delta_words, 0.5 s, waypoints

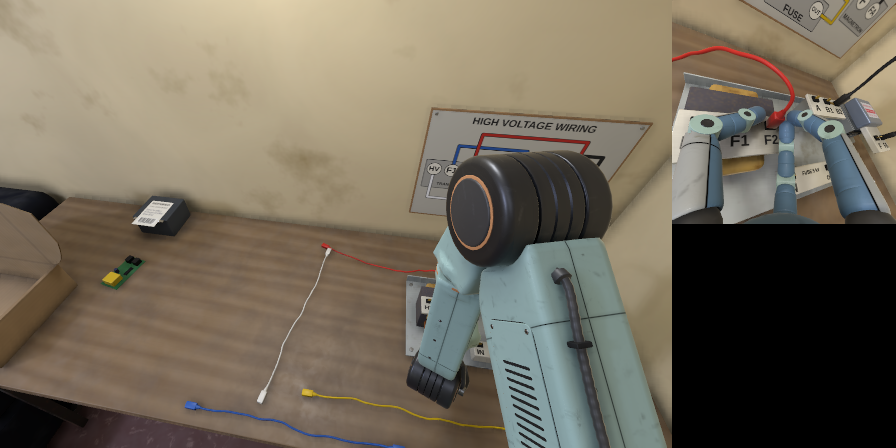R 299 634 383, 54 39 75, 82 -4 -57, 17, tips 0 -32 145, 13 5 149, 2 3 143. Base. Head 3 44. Camera 744, 0 69 72, 100 0 0

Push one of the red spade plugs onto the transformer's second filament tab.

R left 7 up 3 near 12 cw 3 open 15t500497501i494499498m469498510 B500500500 E500501
